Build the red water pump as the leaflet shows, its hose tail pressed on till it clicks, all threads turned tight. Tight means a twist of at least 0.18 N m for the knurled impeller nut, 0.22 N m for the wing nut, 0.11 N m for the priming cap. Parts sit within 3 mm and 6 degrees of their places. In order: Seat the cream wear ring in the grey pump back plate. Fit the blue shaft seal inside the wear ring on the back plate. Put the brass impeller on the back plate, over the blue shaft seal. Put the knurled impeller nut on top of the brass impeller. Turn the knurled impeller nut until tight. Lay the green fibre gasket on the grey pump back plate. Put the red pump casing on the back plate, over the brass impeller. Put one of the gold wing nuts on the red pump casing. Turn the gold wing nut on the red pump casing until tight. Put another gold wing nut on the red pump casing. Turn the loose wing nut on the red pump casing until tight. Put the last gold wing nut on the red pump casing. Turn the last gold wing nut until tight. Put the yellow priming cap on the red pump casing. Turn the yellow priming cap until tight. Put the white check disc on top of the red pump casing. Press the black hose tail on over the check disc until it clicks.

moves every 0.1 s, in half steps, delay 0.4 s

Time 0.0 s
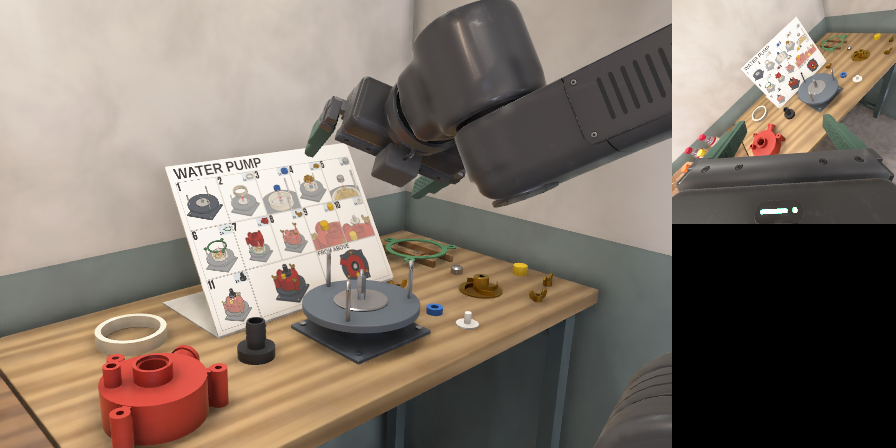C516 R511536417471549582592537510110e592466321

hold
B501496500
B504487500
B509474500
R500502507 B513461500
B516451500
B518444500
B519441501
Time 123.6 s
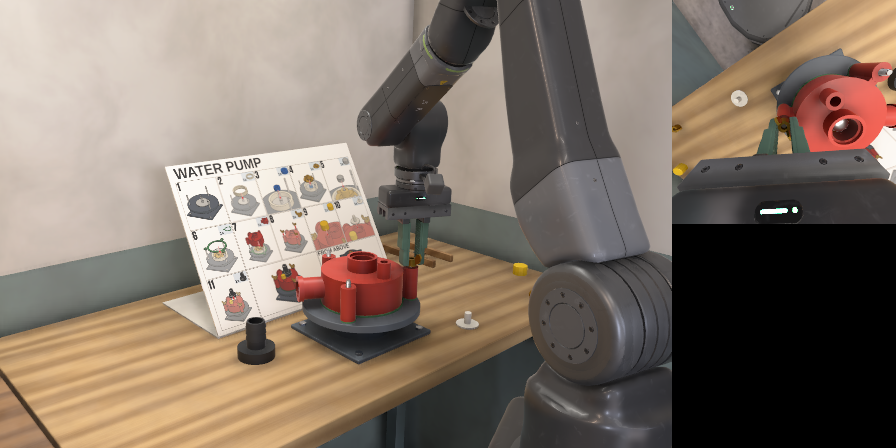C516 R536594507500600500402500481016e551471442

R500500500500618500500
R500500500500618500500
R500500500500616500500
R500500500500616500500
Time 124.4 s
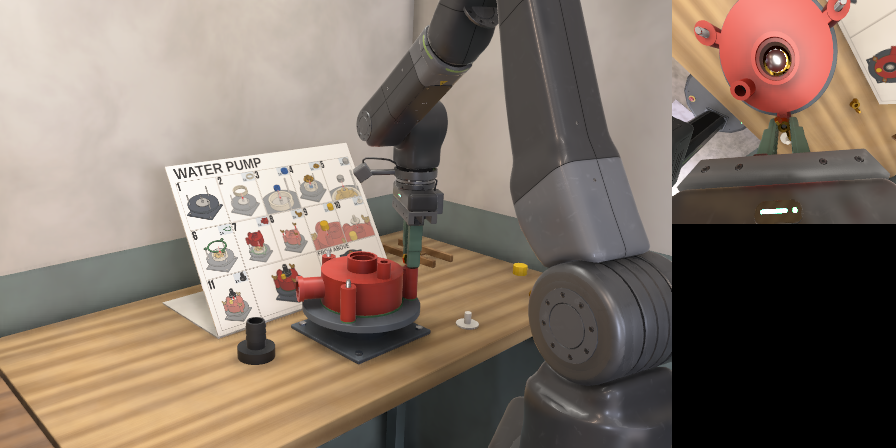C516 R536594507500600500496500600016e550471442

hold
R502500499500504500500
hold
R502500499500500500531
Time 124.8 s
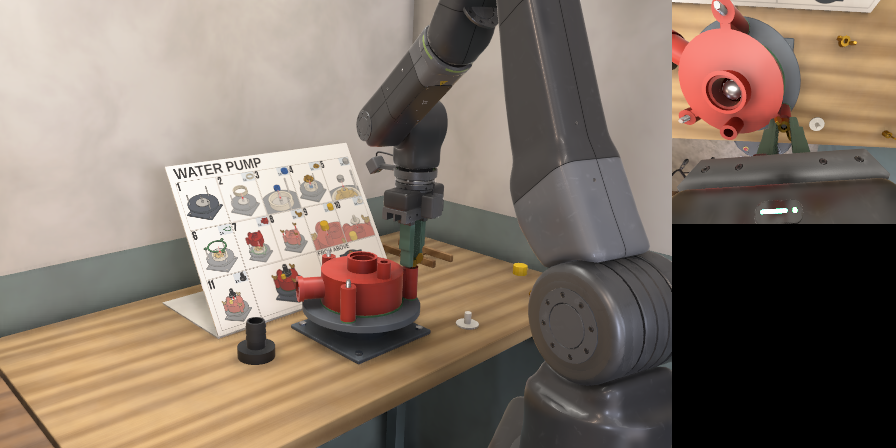C516 R536594507500600500571500570016e550471442

hold
hold
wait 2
R499498498
R498498497500492500500
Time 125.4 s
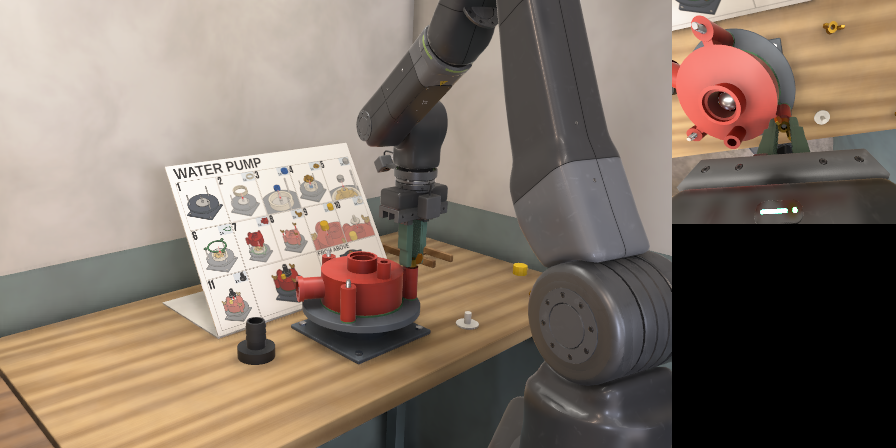C516 R536594507500600500579500561016e550471442

R500498497500454500500
R500498497500412500500
R500498497500390500500
R500498497500386500500
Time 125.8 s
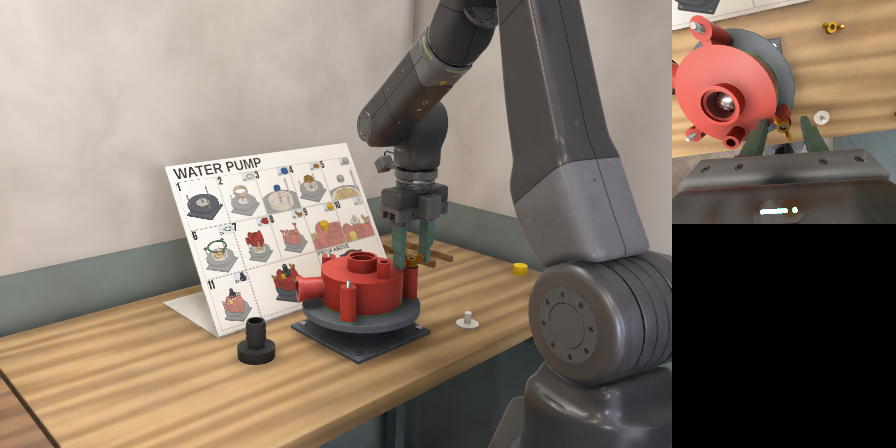C516 R536595508500600500579500561047e550472442

R500498497500386500500
R500500497500386500500
R499500498500386500500
R499498498500386500500
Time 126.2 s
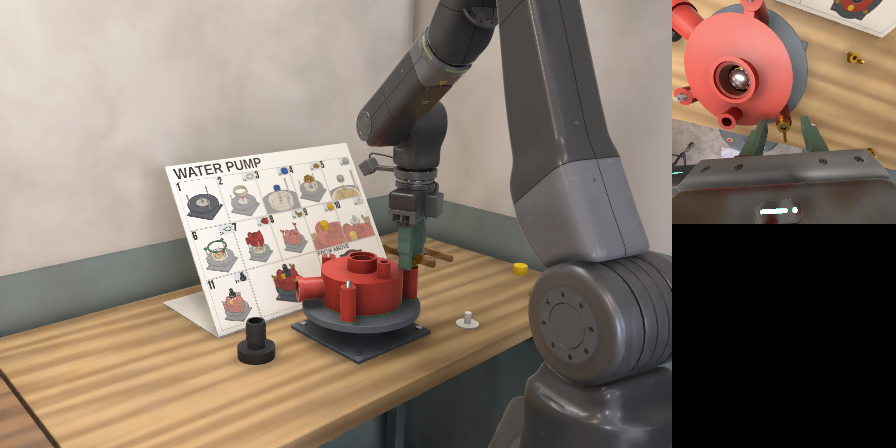C516 R536594507500600500536500593047e550472442

R500498497501386502500
R502498499500386500500
R502498499500386500500
R499500498500386500500
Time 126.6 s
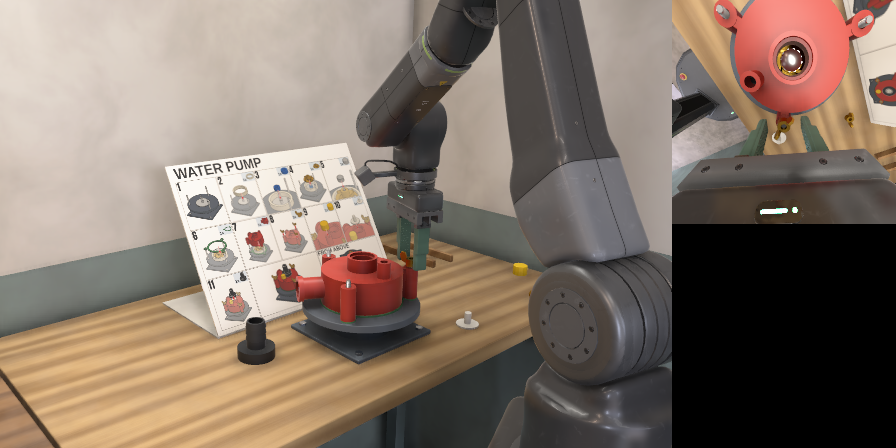C516 R536595507500600500455500589047e550472442

R500500497500386500500
R500498497500386500500
R500498497500386500500
R500498497500386500500
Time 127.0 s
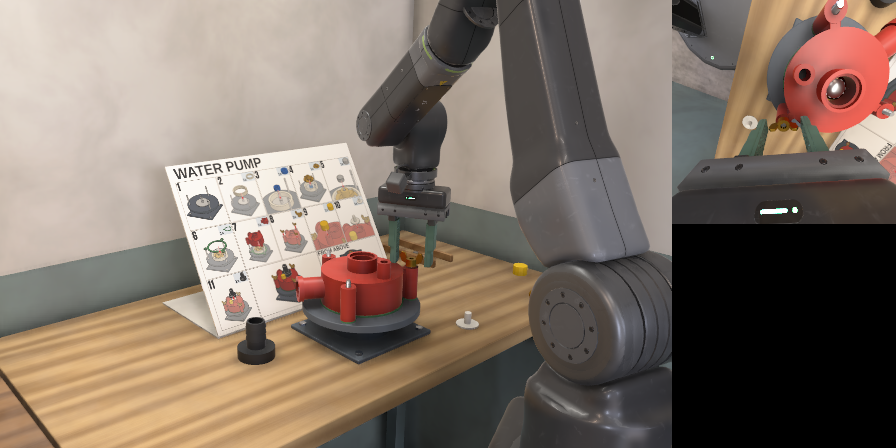C516 R536594508500600500403500525047e550472442

R500500497500386500500
R500498497500386500500
R500498497500386500500
R500498497501386502500
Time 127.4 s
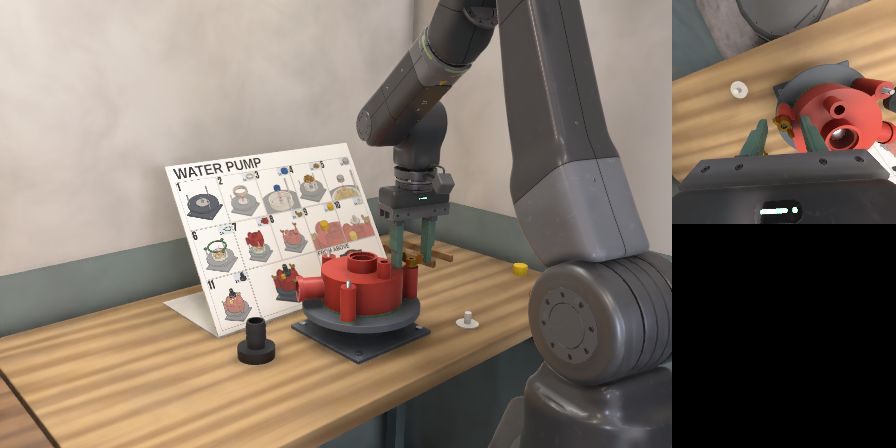C516 R536594508500600500417500445047e550472442

R500500500501386502500
R502498499502386499500
R500498497502386499500
R500498497500386500500
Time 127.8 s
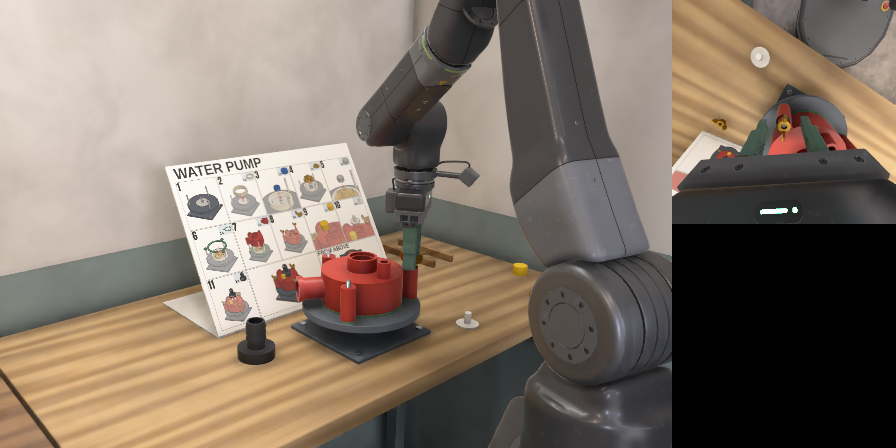C516 R536594507500600499486499401047e550472442

R499500498500386500500
R499500498500386500500
R500498497500386500500
R500498497500394500500
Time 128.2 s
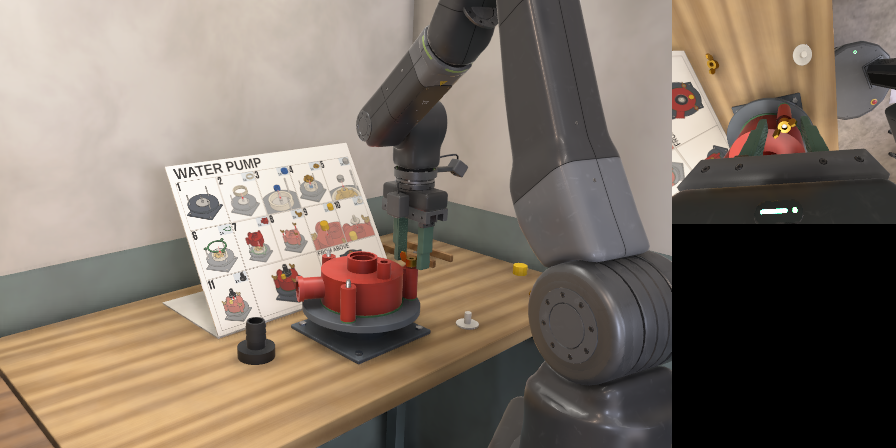C516 R536594507500600500565500424047e550471442

R500498497501434502500
R500498497501476502500
R502498499500496500500
hold
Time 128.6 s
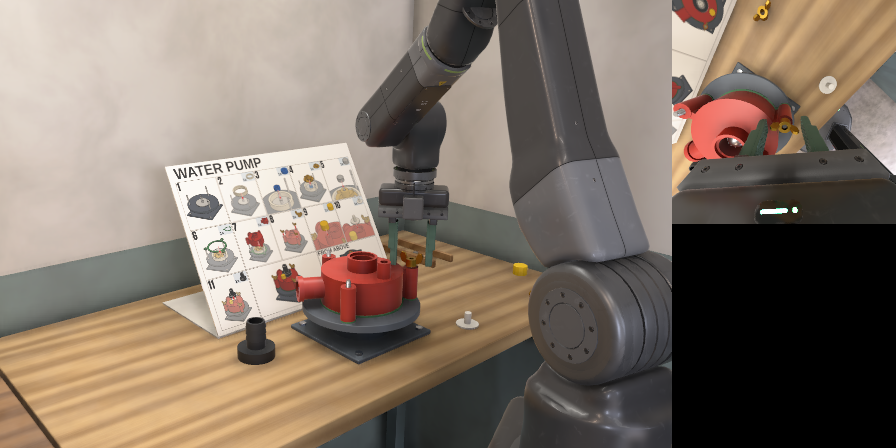C516 R536595507500600500600500498047e550472442

hold
R500500497500500500460
R500500497500500500460
R500498497500500500460
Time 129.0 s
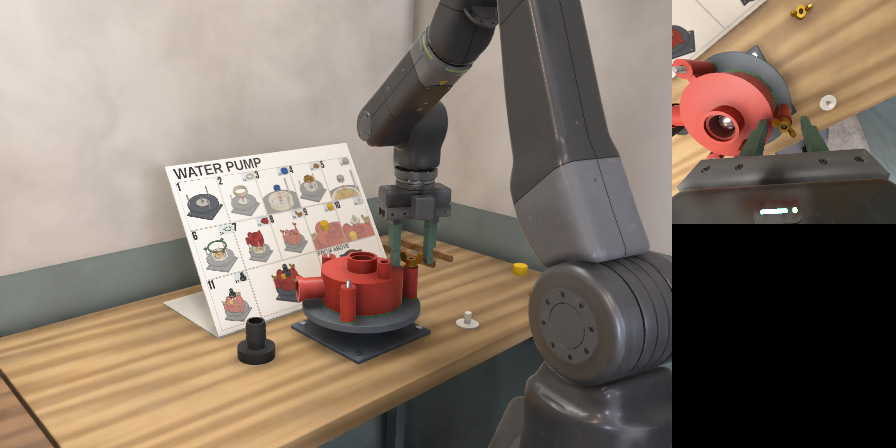C516 R536594507500600500596500527047e550471442

hold
hold
R500500497500500500470
hold
hold
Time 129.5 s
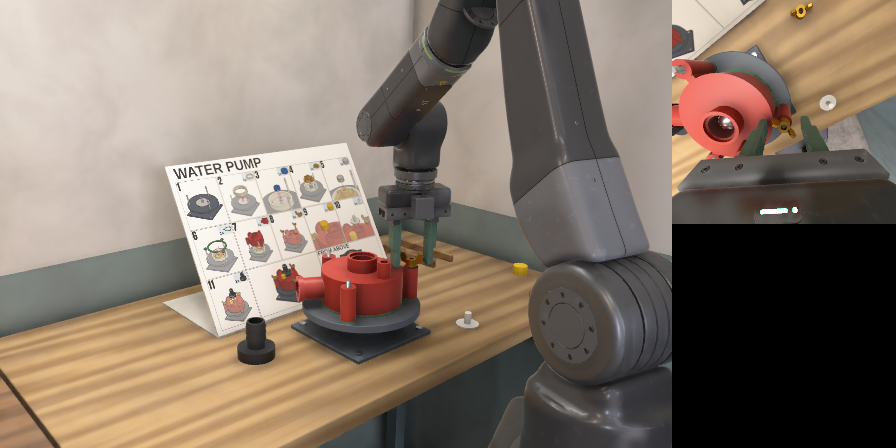C516 R536594507500600500596500527041e550472442

R500500497500508500500
R500500497500548500500
R500500497500590500500
R500500497500610500500
R499500498500614500500
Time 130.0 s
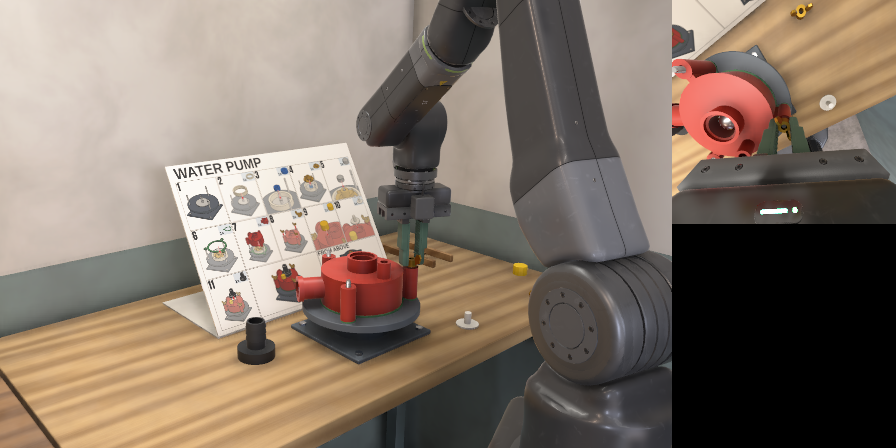C516 R536594507500600500596500527016e550472442

R499500498500614500500
R499500498500614500500
R499500498500614500500
R499500498500614500500
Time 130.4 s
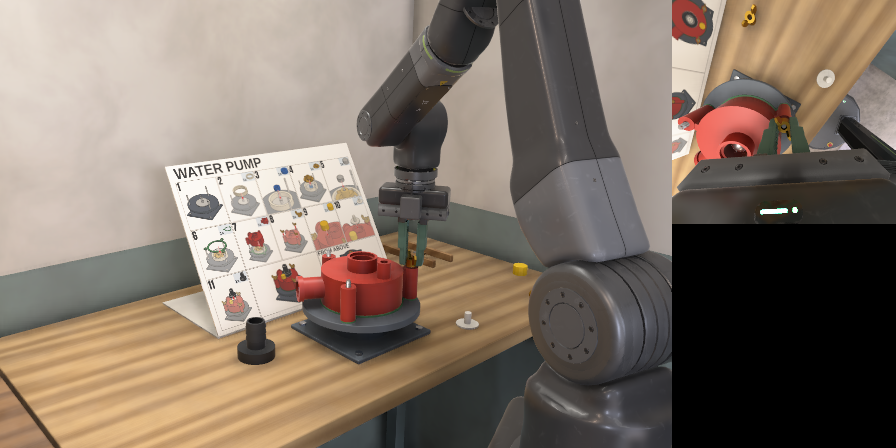C516 R536594507500600500593500463016e550472442

R499500498500614500500
R499500498500614500500
R499500498500614500500
R499500498500614500500
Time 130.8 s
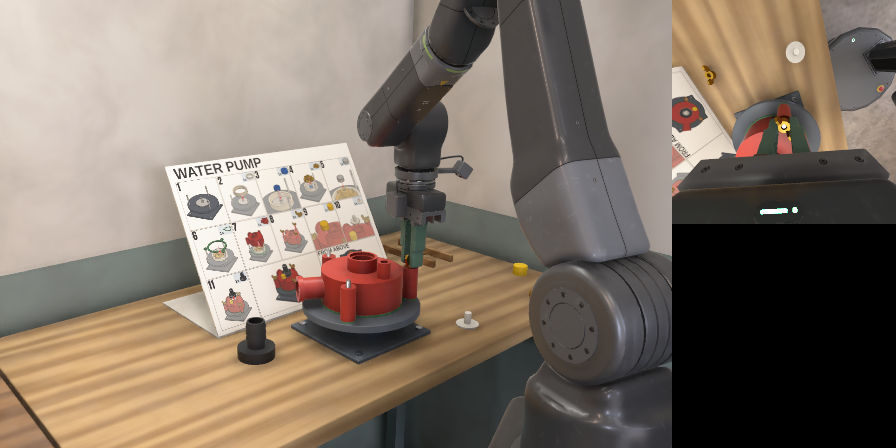C516 R536595507500600500535500406016e550472442

R499500498500614500500
R500500500500614500500
R500500500500614500500
R500500500500614500500
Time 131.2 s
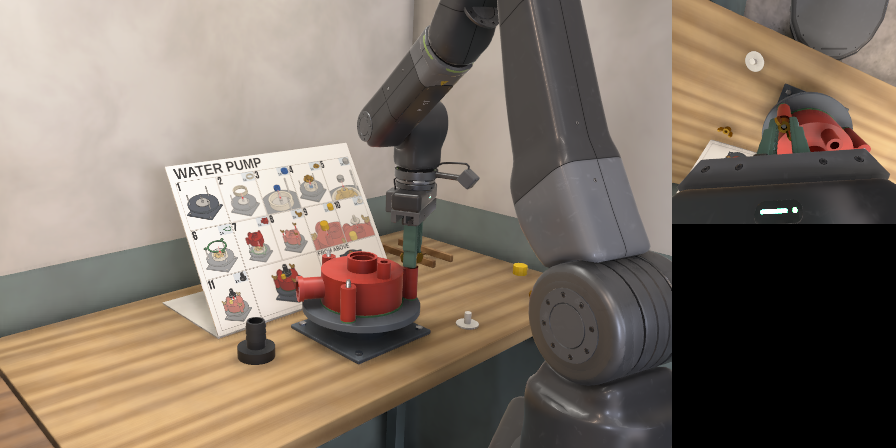C516 R536595507500600500453500412016e550471442

R500500500500614500500
R500500500500614500500
R500500500500614500500
R500500500500614500500
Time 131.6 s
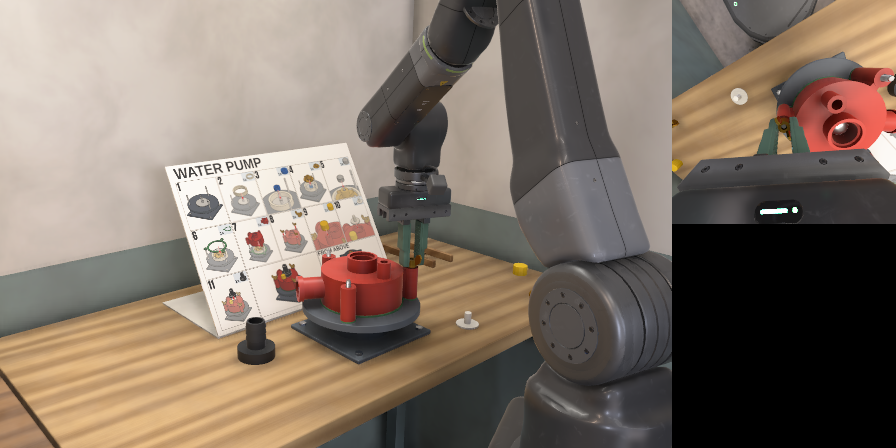C516 R536595507500600500403500476016e550471442

R500500500500614500500
R500500500500614500500
R500500500500614500500
R500500500500614500500
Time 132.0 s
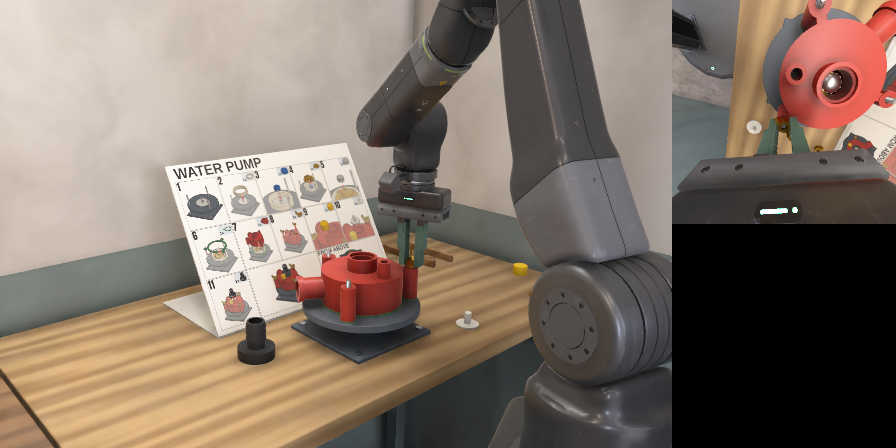C516 R536595507500600500417500556016e550472442

R502500499500614500500
R502500499500614500500
R502500499500614500500
R502500499500608500500
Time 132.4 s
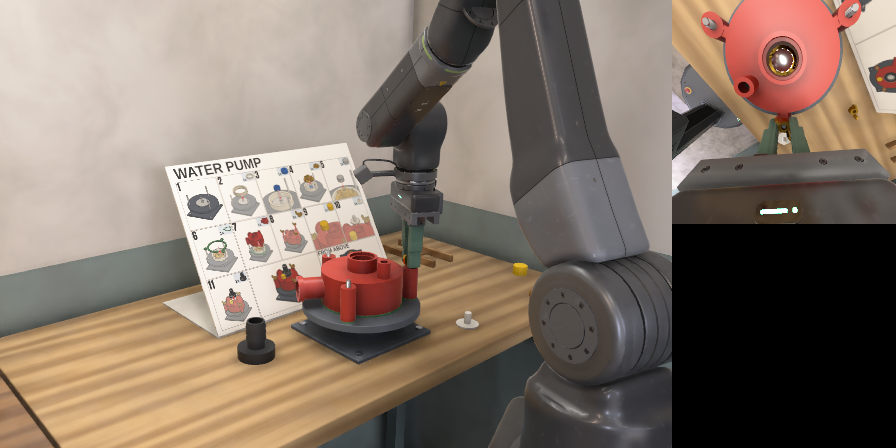C516 R536595507500600500487500599016e550472442

R502500499500568500500
R502500499500526500500
hold
hold
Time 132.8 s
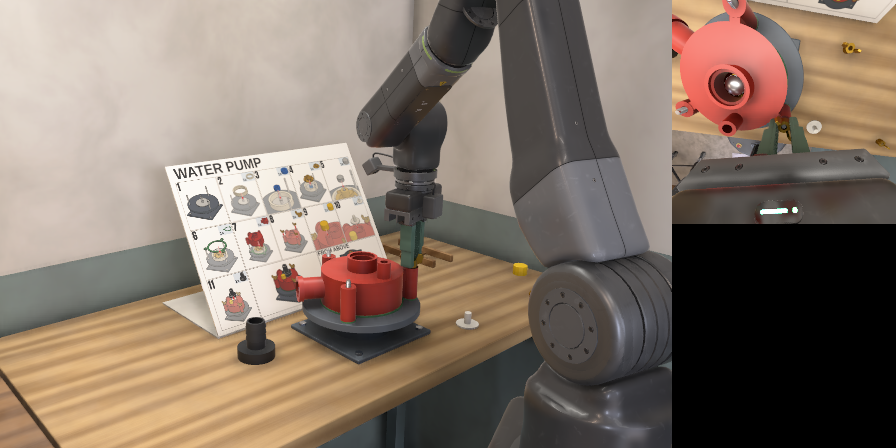C516 R536595507500600500565500576016e550472442

R500500497500498500531
hold
hold
hold
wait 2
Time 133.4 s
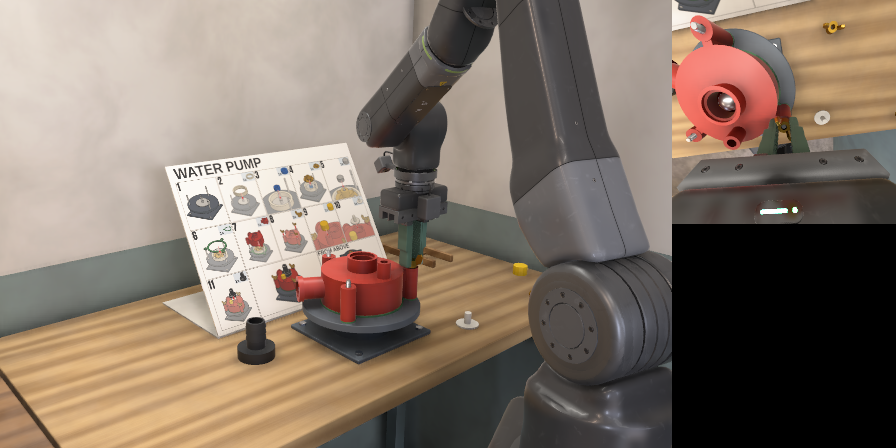C516 R536595507500600500579500561016e550472442

R500498500500492500500
R500498500500454500500
R500498497500412500500
R500498497500390500500
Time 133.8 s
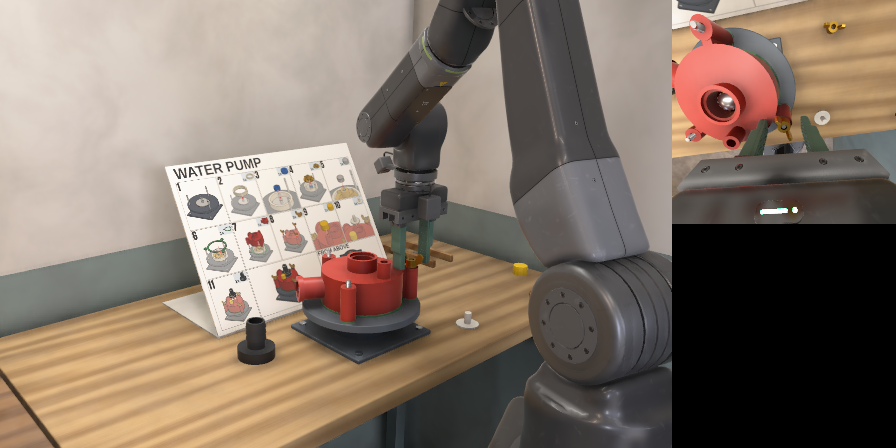C516 R536595507500600500579500561047e550472442

R500498497500386500500
R500498497500386500500
R500500497501386502500
R500500497501386502500
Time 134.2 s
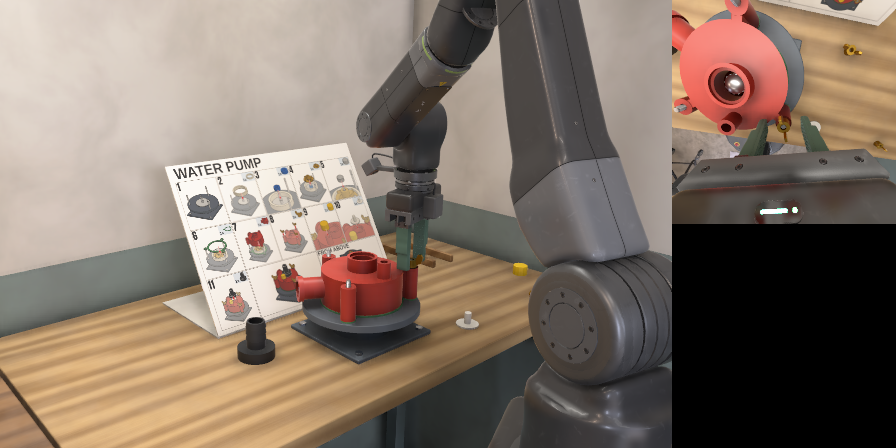C516 R536595507500600500546500589047e550472442

R500498497500386500500
R499498498500386500500
R499498498500386500500
R502498499500386500500
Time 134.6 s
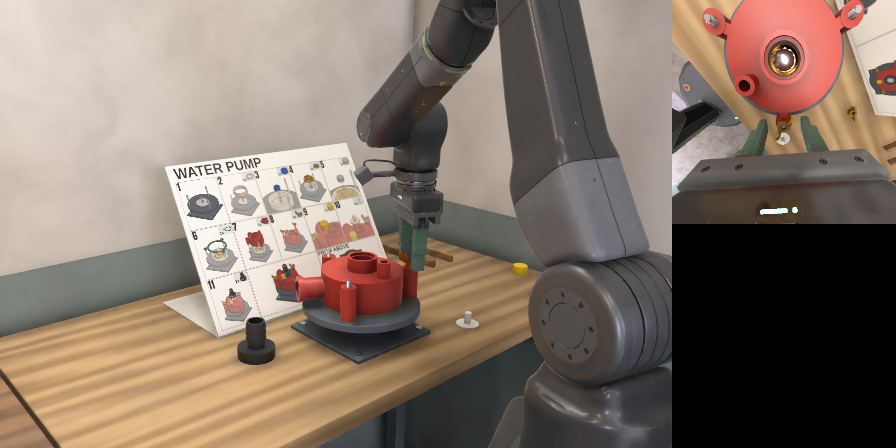C516 R536595507500600500464500593047e550472442

R502498499500386500500
R500500497500386500500
R500500497500386500500
R500498497500386500500
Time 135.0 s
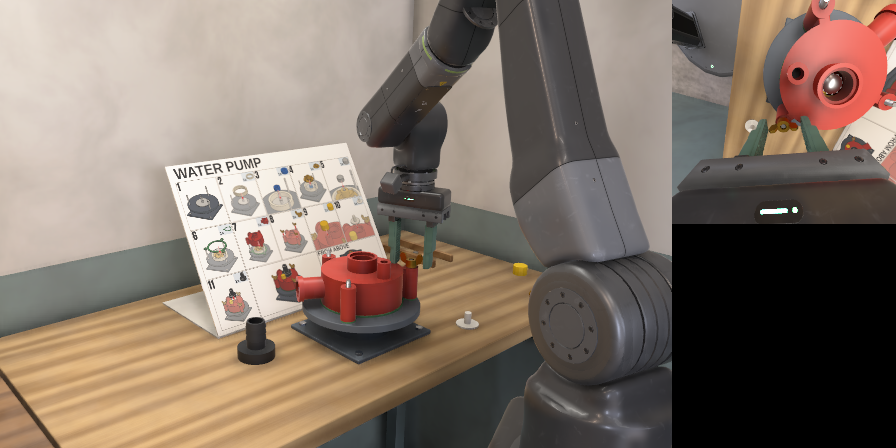C516 R536595507500600500406500535047e550472442

R500498497500386500500
R499498498501386502500
R499500498501386502500
R500498497502386499500
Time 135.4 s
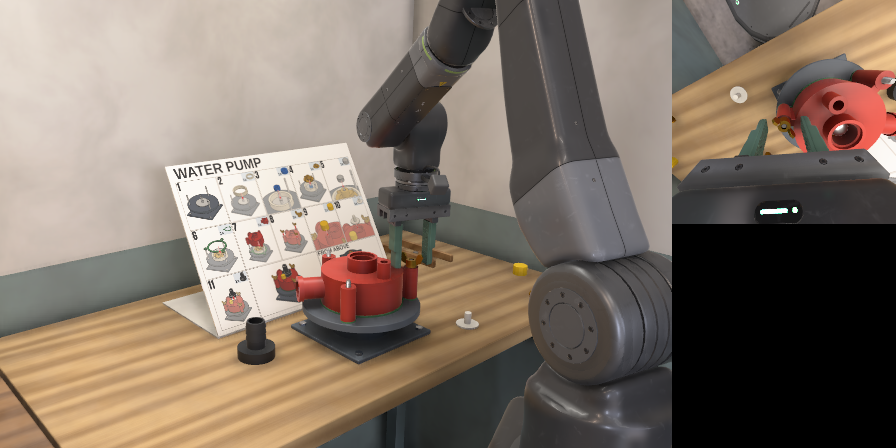C516 R536595507500600499412500453047e550472443

R500498497502386499500
R500498497500386500500
R502500499500388500500
R502500499500388500500
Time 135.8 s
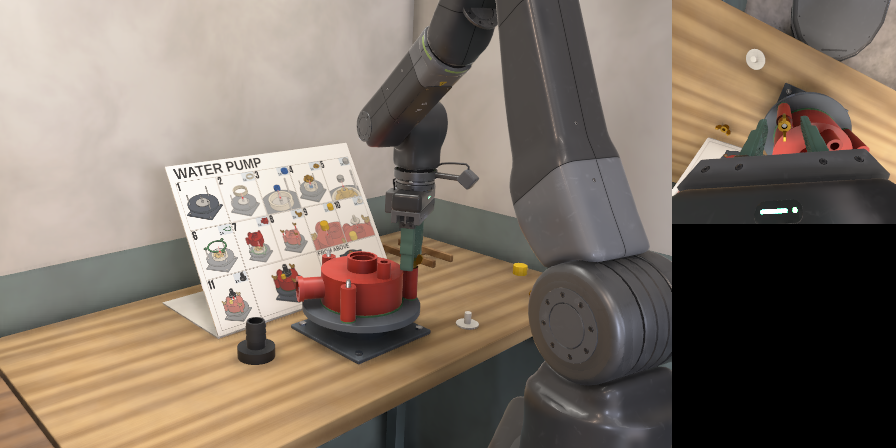C516 R536595508500600500476500403047e550472443

R500498497500386500500
R500498497501386502500
R500498497501386502500
R500498497500386500500
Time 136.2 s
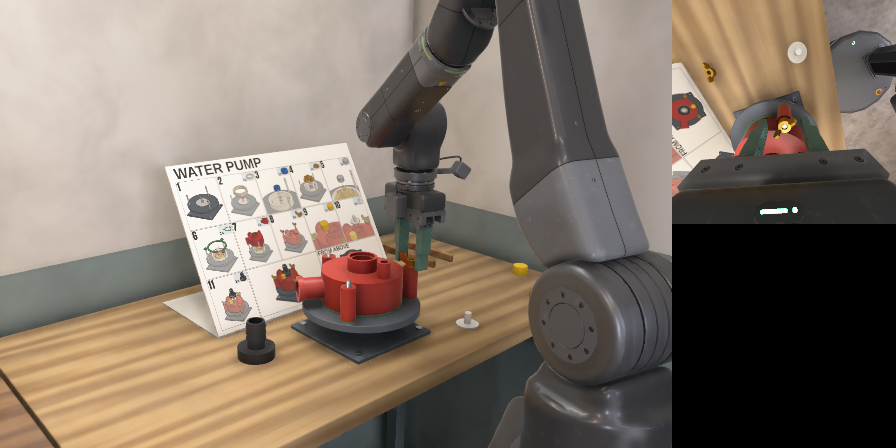C516 R536595508500600500556500417047e550472443

R499498498500394500500
R499500498500432500500
hold
hold
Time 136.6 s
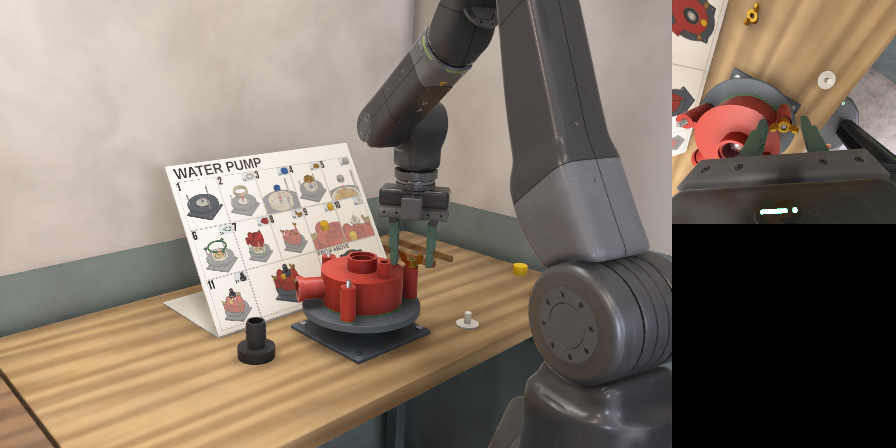C516 R536595507500600500599500487047e550472442

hold
R500498497500500500460
R500498497500500500460
R500498497501500502460
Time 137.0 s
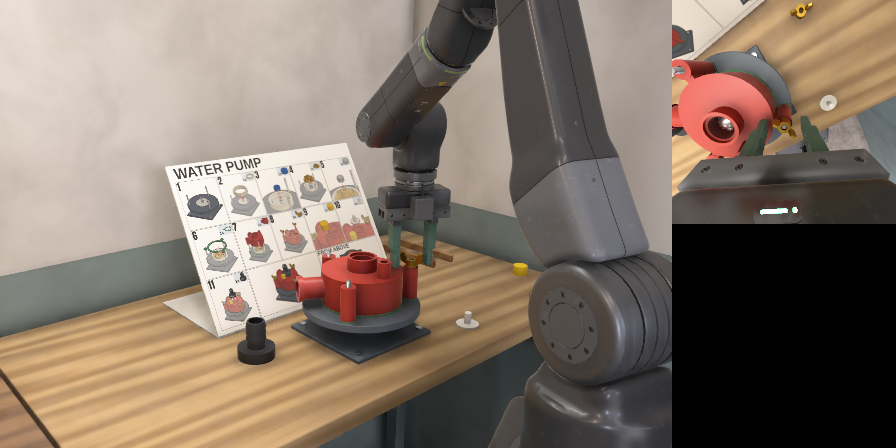C516 R536595507500600500596500527047e550472443

hold
R502498499500500500464
hold
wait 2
R500498500502526499500
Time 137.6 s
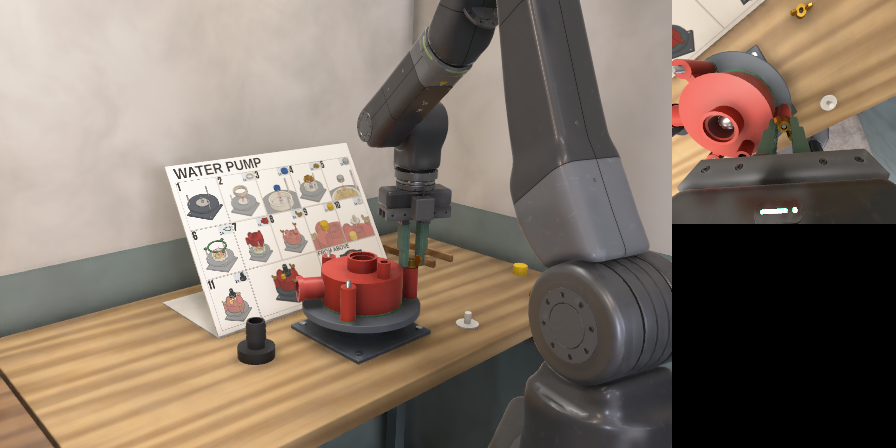C516 R536595507500600500596500527016e550472442

R500498500502572499500
R499498498500606500500
R499498498500618500500
R499498498500618500500
R499498498500618500500
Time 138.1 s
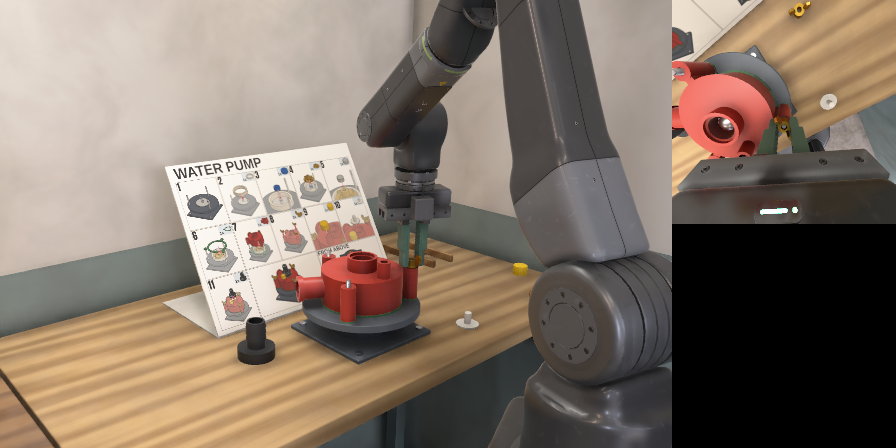C516 R536595507500600500598500520016e550472442

R500498500500618500500
R500498500500618500500
R500498500500618500500
R499498498500618500500
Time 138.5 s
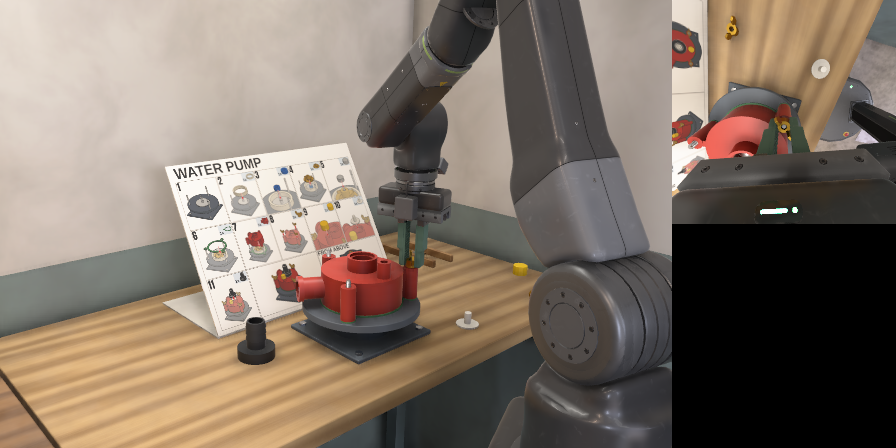C516 R536595507500600500582500443016e550472442

R499498498500618500500
R499498498500620500500
R500498500500618500500
R500498500500618500500
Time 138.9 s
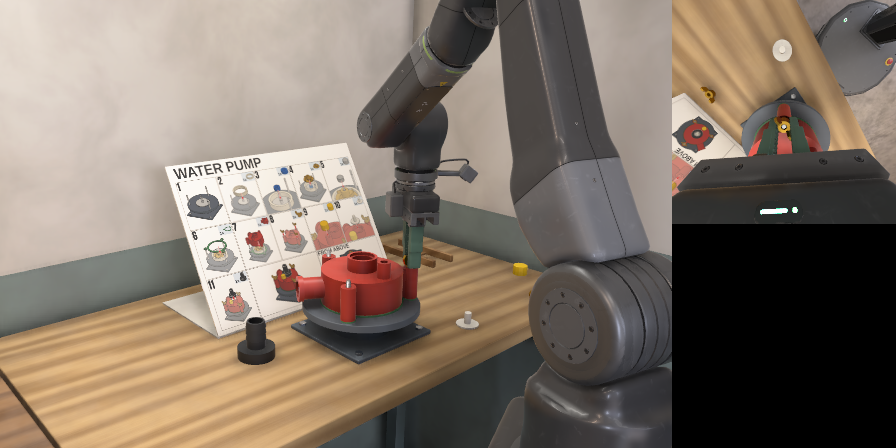C516 R536595507500600500510500400016e550472442

R500498500500618500500
R500498500500618500500
R500498500500618500500
R500498500500618500500
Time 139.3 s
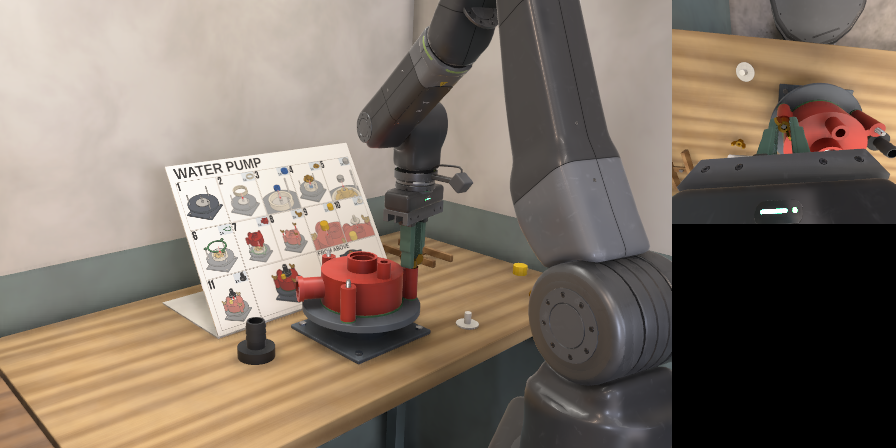C516 R536595507500600500430500429016e550472442

R500498500500618500500
R500498500500618500500
R500498500500604500500
R500498500500580500500
